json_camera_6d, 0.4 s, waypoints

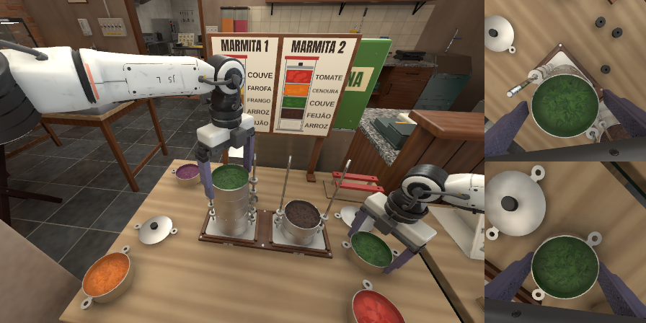R 360 248 524, 0 80 61, 42 55 -72, 103. L -33 47 496, 0 80 60, 68 -44 58, 128. Base. Head 0 37. Camera 549, 0 -80 -61
{"right": {"position": [0.360, 0.248, 0.524], "rotation": [0.907, -0.255, 0.336, 0.422, 0.550, -0.721], "gripper": 0.103}, "left": {"position": [-0.033, 0.047, 0.496], "rotation": [-0.729, -0.414, 0.545, 0.685, -0.441, 0.580], "gripper": 0.128}, "base": [0.000, 0.000, 0.000], "head": [-0.002, 0.651]}

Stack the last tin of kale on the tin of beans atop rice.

{"right": {"position": [0.360, 0.224, 0.505], "rotation": [0.906, -0.256, 0.336, 0.422, 0.550, -0.720], "gripper": 0.093}, "left": {"position": [-0.033, 0.023, 0.478], "rotation": [-0.728, -0.414, 0.546, 0.685, -0.439, 0.581], "gripper": 0.128}, "base": [0.000, 0.000, 0.000], "head": [-0.002, 0.650]}
